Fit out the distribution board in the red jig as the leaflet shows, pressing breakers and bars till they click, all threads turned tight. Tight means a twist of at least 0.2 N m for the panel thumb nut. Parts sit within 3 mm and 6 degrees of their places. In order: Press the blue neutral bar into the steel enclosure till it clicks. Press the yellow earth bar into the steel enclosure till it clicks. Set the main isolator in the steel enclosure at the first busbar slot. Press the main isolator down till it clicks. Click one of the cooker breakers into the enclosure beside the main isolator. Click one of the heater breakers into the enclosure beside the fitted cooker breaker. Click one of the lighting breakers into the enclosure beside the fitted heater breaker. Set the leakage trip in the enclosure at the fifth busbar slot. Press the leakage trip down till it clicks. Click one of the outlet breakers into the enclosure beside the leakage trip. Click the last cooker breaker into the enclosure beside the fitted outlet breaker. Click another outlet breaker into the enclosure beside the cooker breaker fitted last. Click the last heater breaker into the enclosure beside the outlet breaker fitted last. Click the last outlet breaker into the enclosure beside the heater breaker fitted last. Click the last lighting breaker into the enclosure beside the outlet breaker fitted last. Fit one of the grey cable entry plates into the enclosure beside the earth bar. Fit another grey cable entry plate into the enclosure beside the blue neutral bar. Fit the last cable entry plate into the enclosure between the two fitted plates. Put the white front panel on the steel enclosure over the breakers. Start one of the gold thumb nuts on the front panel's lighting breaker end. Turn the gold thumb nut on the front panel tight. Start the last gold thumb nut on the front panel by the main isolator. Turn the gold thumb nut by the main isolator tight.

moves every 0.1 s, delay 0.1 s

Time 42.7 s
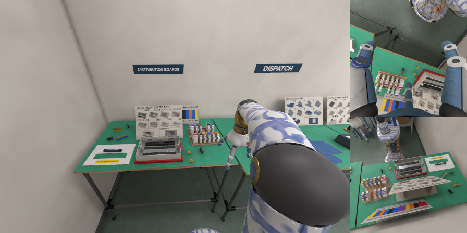C531 R568614350501600499400501507142t500418647i571541647m429541647e540539275

hold
R500502500t500506500i495497500m505497500
R500504500t500512500i490494500m510494500
R500504500i490494500m510494500
R500502500t500509499i491495499m509495499
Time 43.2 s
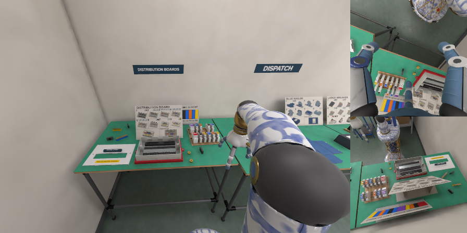C531 R568615350501600499400501507131t500427647i564537647m436537647e540539275

Rt500506500i491495500m509495500
Rt500505500i490495500m510495500
Rt500506500i490494500m510494500
Rt500507500i490494500m510494500
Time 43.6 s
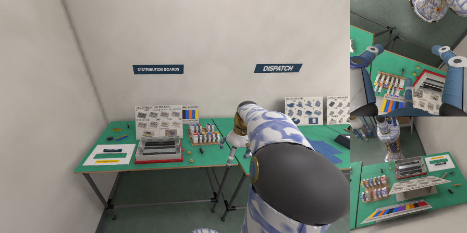C531 R568616350501600499400501507109t500435647i553531647m447531647e540539275

Rt500508500i490494500m510494500
Rt500508500i490494500m510494500 B502503501
Rt500508500i490494500m510494500 B505509502
Rt500508500i490494500m510494500 B510516503
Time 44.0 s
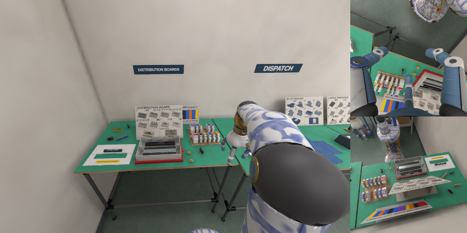C531 R568616351501600499400501507084t500444647i541524647m459524647e540539275

Rt500509500i489494500m511494500 B514523504
Rt500509500i489494500m511494500 B518530505
Rt500512500i489494500m511494500 B522535507
Rt500512500i495497500m505497500 B525541508
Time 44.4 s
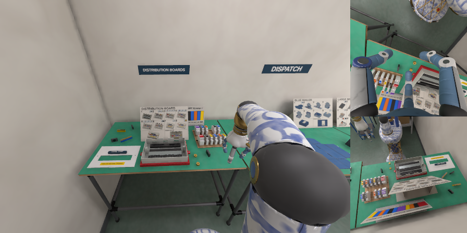C531 R568616351501600499400501507059t500455647i529517647m471517647e542539274

Rt500512500i495497500m505497500 B528547509
Rt500512500i496498500m504498500 B531551510
Rt500503499i495497498m505497498 B533555510
Rt500514495i480488491m520488491 B534558511
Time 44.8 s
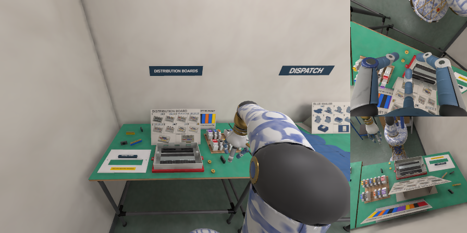C531 R568616351501600499400501507039t500470647i523513647m477513647e543539273

Rt500504500i499500500m500499500 B535559511
Rt500509497i491495496m509495496 B536560512
Rt500498502i509505504m491506504 B536559511
B536559511
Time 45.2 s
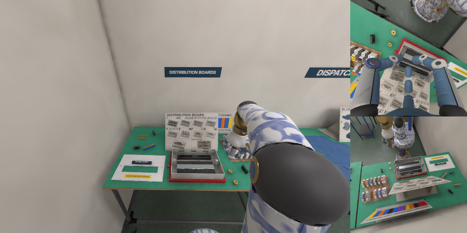C531 R568616350501600499400501507021t500478644i514508643m486508644e543539272

B535558511
Rt500499501 B533555511
B531551510
Rm499500500 B528547509
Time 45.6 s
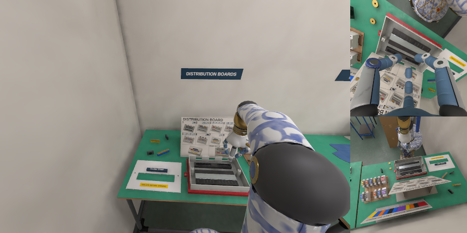C531 R568616350501600499400501507033t500475646i521512646m479513646e543539273

B525542508
B522537507
B519530505
B515524504
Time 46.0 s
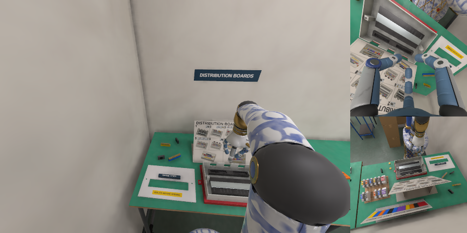C531 R568616350501600499400501507033t500475646i521512646m478512646e542539273

B511517503
B506511502
hold
hold
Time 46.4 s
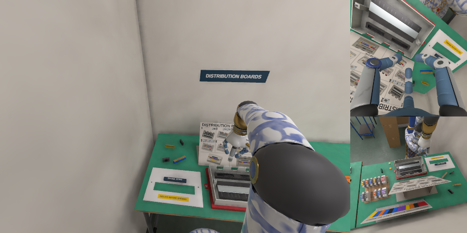C531 R568616350501600499400501507033t500475646i521512646m478512646e540539274

hold
hold
hold
hold
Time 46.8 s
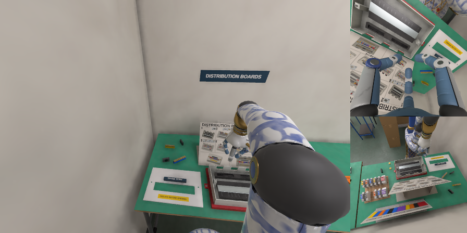C531 R568616350501600499400501507033t500475646i521512646m478512646e540539275

R491507506500504500500
R481515514500509500500
R472522521500513500500
R467526524500516500500
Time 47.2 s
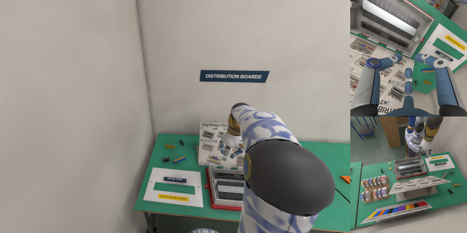C531 R563620354501600499401501516033t500475646i521512646m478512646e539540277

R464527525500517500500
R464528527501517501500
R465528526501517501500
R464528526501517501500
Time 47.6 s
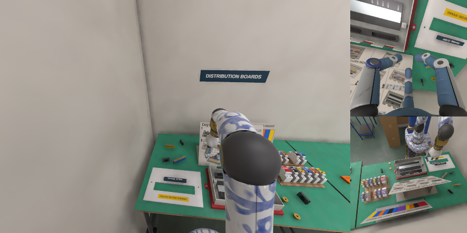C531 R547632365501600499408501540033t500475646i521512646m478512646e533544288

R464527526501516500500
R465527526501516500500e477519526
R465528526500517501500
R464528526501517501500
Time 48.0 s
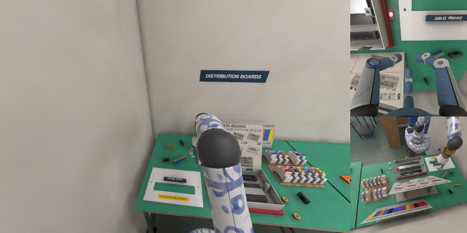C531 R532645377501600499421501562033t500475646i521512646m478512646e524551299

R464528526501517500500
R464527526501517500500
R465527526501516501500
R467527525501515501500
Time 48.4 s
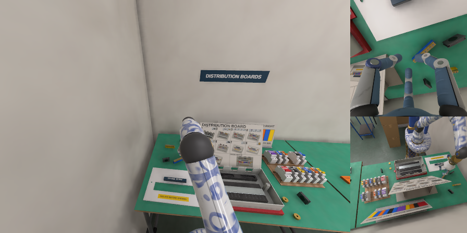C531 R516657388501600499440501580033t500475646i521512646m478512646e515563310

R475522519501512501500
R484517512501508501500
R494508506
R499502502501501500500
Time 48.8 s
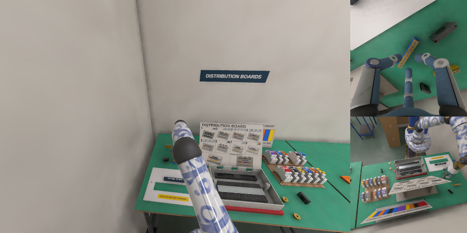C531 R506667394500600499453501588033t500475646i521512646m478512646e509574318

hold
hold
hold
R500500500
R500504500
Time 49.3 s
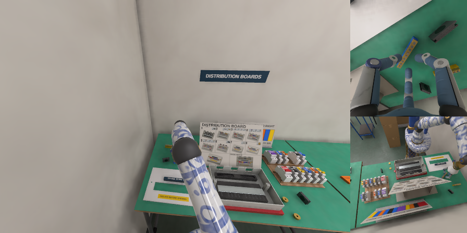C531 R506667395500600500454500589033t500475646i521512646m478512646e509574318

R502511499
R502515499
R501516499
R501512500t500505500i495497500m504497500
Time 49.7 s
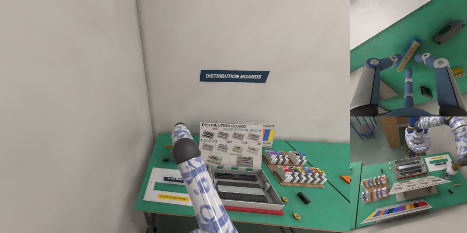C531 R506672394500600500454500589033t500475646i521512646m478512646e508576319

R500505500t500511500i491495500m509495500
Rt500502500i496498499m504498499
Rt500507497i490494495m511494495
Rt500499500i497498500m503499500
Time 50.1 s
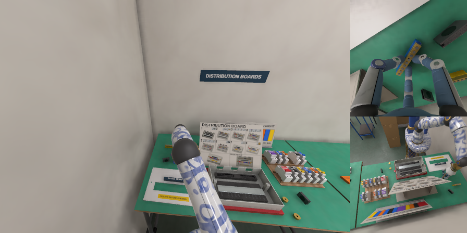C531 R507674394500600500454500589020t500481646i515509646m484509646e508577320

Rt500503499i497498499m503498499
Rt500509497i492495496m507495497
Rt500516493i485491490m515491490
R501494500t500515492i485490490m515491490
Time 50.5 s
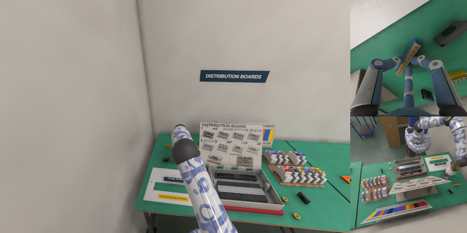C531 R506674394500600500454500589012t500483646i510507644m489507644e508577320

R501482499t500515493i486490491m513491491e499494495
R503473496500502500500e500488491
R507469490499505500500e502482487
R515474479498510500500
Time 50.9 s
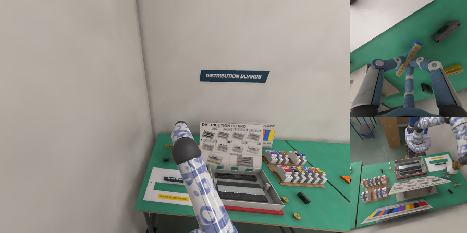C531 R508666393500600500456500590007t500484646i506507643m493507642e508574317

R524484468498516500500
R532491464497518500500
R540493468497516499500
R547493475498513499500
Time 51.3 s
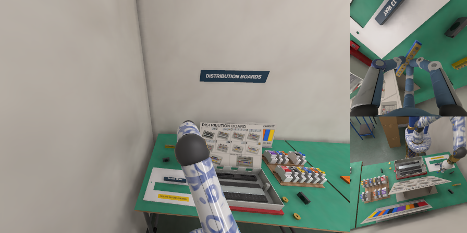C531 R519659380500600498477502597007t500484646i506507643m493507642e511563309

R550493481498509500500
R551493485498507500500e516492497
R551493486498507499500
R550493485499507499500
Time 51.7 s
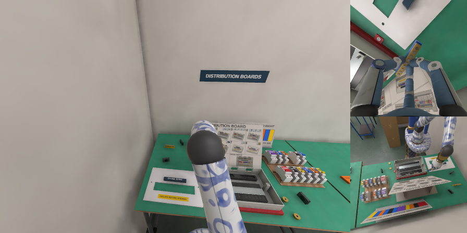C531 R541656372500600496490504599007t500484646i506507643m493507642e519556305

R550493485499507500500
R551493486499507500500
R551493486499507499500
R545501487499506499500
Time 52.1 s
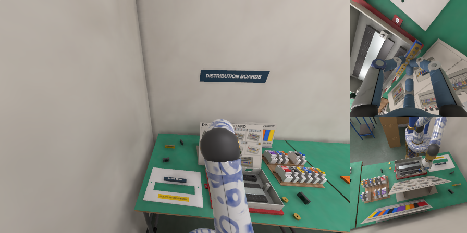C531 R563653366499600494501506600007t500484646i506507643m493507642e528554305

R536516490499505499500e511509513
R524526494499503499500
R510527497
R502519499
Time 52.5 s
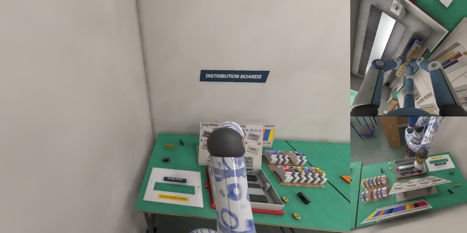C531 R577660362499600493507507599007t500484646i506507643m493507642e533557309

R500508500
hold
hold
hold
hold
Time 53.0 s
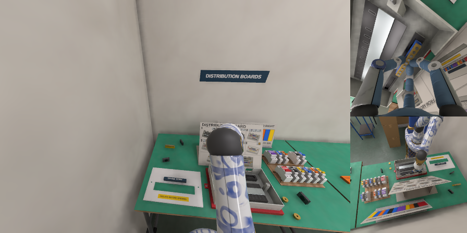C531 R577664362500600493507507600007t500484646i506507643m493507642e534559311

R500502500499500502500
R501504500499499503500
R501505500
R500504500
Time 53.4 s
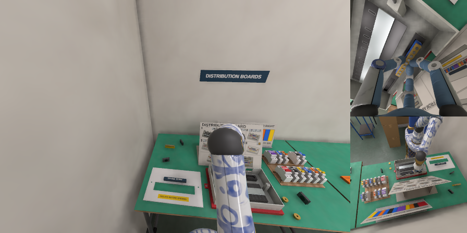C531 R577665362497600492506508599007t500484646i506507643m493507642e535559312

R499504500
R500505500
R500506500
R499508500
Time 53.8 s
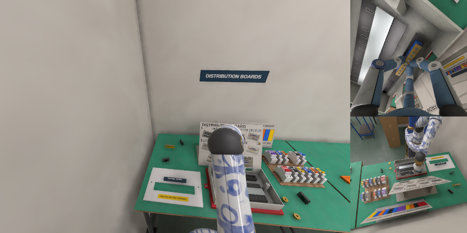C531 R577667362497600492506508599007t500484646i506507643m493507642e535560313

R500510500
R500511500i490490493m509491494
hold
R500510500
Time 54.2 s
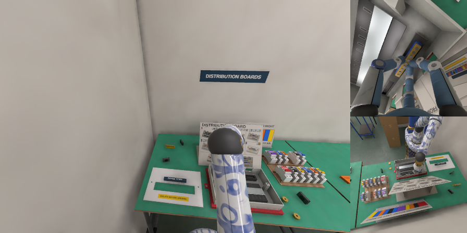C531 R577668363497600493506507600006t500484646i506507642m494506642e536561314

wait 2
R500506500t500508497i495495497m505496497
R500502500t500501500i499500500m501500500
Rt500499500i501500500m499500500
R500502500t500498500i501500500m498501500
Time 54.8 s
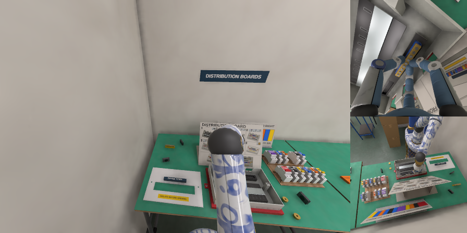C531 R577668362497600493507507600007t500483646i506507643m494507642e536560314

Ri501500500
Ri501500500
Rm498501500
R500499500
R500488500i501500499m498502500
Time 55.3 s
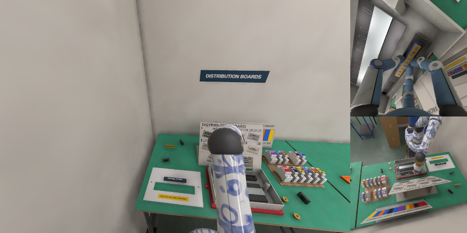C531 R577668362497600493507507600010t500481646i507508643m493507642e535560313

R499476501t500498499i502500499m497502500
R488469504t500495500i509503501m492504502
R474471508t500495500i511504503m490504503e485491489
R462484512t500496501i510504504m491503504e480496493
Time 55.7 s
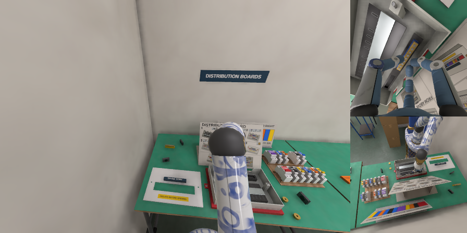C531 R575659363497600493506508600016t500480646i510508642m489509642e534557310

R454498514i507503503m494502503e480502498
R450504515m496501502e479504500
R450504515t500499500e480505501
R450504515e480507502
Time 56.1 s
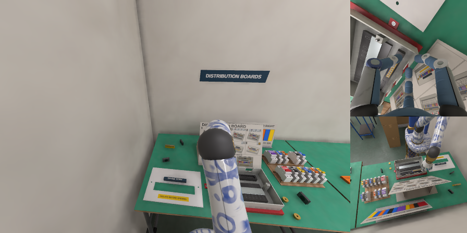C531 R556656369498600492506508599031t500476646i520512646m480512646e525557307

R451504516500500501500i501500500e481508503
R452504518501500501500e481510504
R453504521502501500500
R456504526504501500500
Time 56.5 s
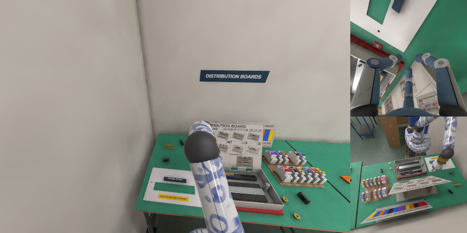C531 R534658376497600493506508600033t500475646i521513646m479512646e516560309

R460504531507501500500
R464504537509501499500
R468504540510501499500
R471505542511501499500
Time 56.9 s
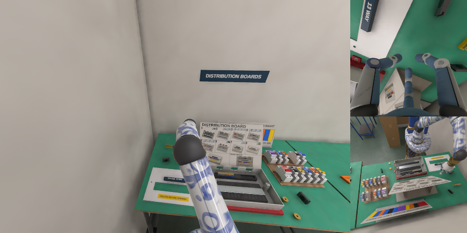C531 R516660389499600501508499600033t500475646i521513646m479512646e509567312

R472504543512501499500
R472504543512501499500
R472504543512501499500
R472504543512501499500
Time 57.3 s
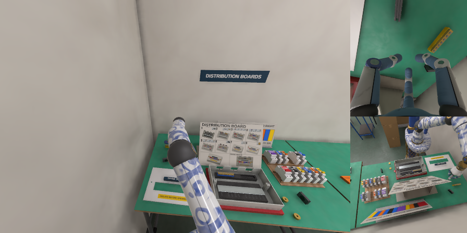C531 R503662408501599516509484598033t500475646i521513646m479512646e504578319

R474505541512502499500
R482509530509501499500
R491511518506500499500
R498507508
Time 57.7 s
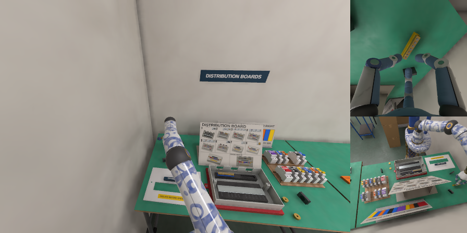C531 R491665424503595530510470595033t500475646i521513646m479512646e502592325

hold
hold
hold
R500500500
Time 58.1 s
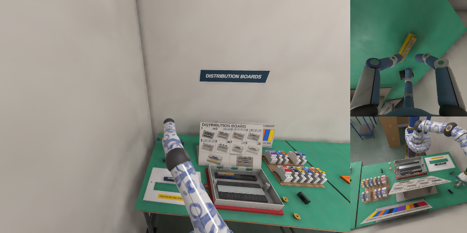C531 R491667426503594533510467594033t500475646i521513646m479512646e502594326

hold
R500504500
R501511500501500500500
R501516499
R500515499
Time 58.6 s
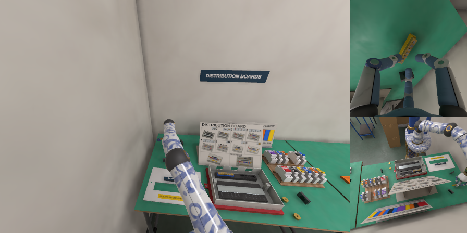C531 R491669426503594533510467594033t500475646i521513646m479512646e501595326

R500512500
hold
hold
Rt500502500i499499500m502499500
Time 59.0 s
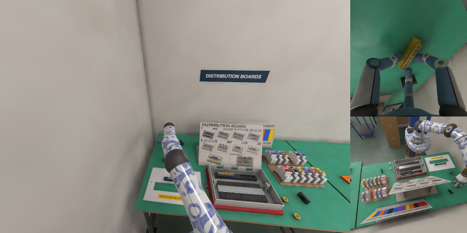C531 R491674426503594534510466594033t500475646i521513646m479512646e501596326

Rt500508500i494496500m507496500
Rt500505500i497498500m502498500
Rt500505498i494496497m506496497
Rt500501500i499499500m502499500
